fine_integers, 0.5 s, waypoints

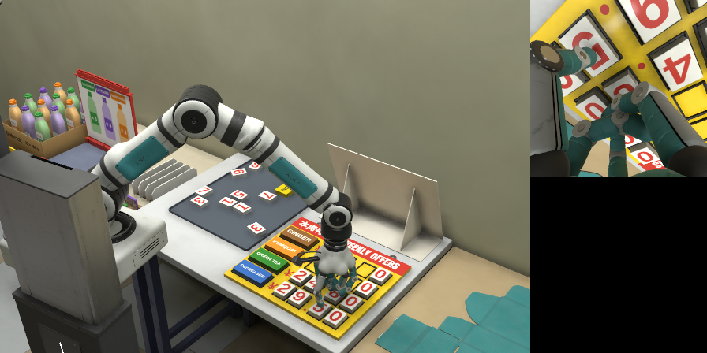R 287 -531 40, -5 1 -100, 99 -16 -5, 48, tips 0 -49 147, -14 4 117, 16 18 145, -15 18 145, 20 7 91. Base. Camera -871 -1068 1173, 72 45 -52, 51 -86 -4
28727,-53120,3980,-23678,-20059,520,4815,0,-4904,14660,-1413,398,11749,1627,1755,14488,-1507,1772,14487,2023,723,9126,0,0,0

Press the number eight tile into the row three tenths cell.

28456,-53008,5140,-23582,-19957,569,6211,0,-4843,14655,-1702,562,11322,823,3325,14878,-1442,3387,14986,2015,666,9330,-2,-1,-2
